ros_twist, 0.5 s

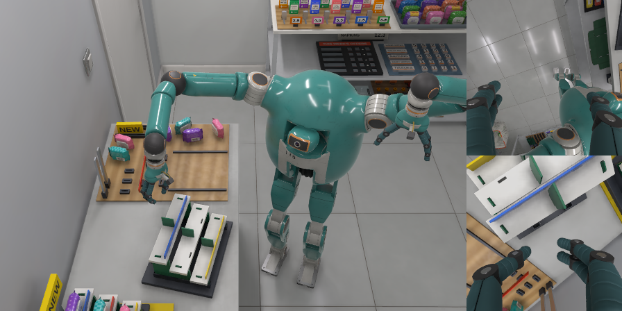R 520 -423 238, 12 -3 -99, 94 -32 13, 39, tips 0 -29 146, 12 28 147, -12 27 146. L 279 323 522, 0 0 -100, 0 -100 0, 126, tips 0 75 145, 12 -74 147, -12 -74 147. Base. Camera 1383 233 1543, -63 -27 -73, -37 93 -1

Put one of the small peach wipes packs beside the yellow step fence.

right_twist: {linear: {x: -0.175, y: -0.197, z: -0.057}, angular: {x: 0.04, y: 0.05, z: -1.42}}
right_gripper: {position: 0.040}
right_thumb: {thumb_x: 0.000, thumb_y: 0.000, thumb_z: 0.000}
right_index: {index_x: 0.000, index_y: 0.000, index_z: 0.000}
right_middle: {middle_x: 0.000, middle_y: 0.000, middle_z: 0.000}
left_twist: {linear: {x: 0.000, y: 0.000, z: 0.000}, angular: {x: 0.00, y: 0.00, z: 0.00}}
left_gripper: {position: 0.126}
left_thumb: {thumb_x: 0.000, thumb_y: 0.000, thumb_z: 0.000}
left_index: {index_x: 0.000, index_y: 0.000, index_z: 0.000}
left_middle: {middle_x: 0.000, middle_y: 0.000, middle_z: 0.000}
cmd_vel: {linear: {x: 0.000, y: 0.000}, angular: {z: 0.000}}
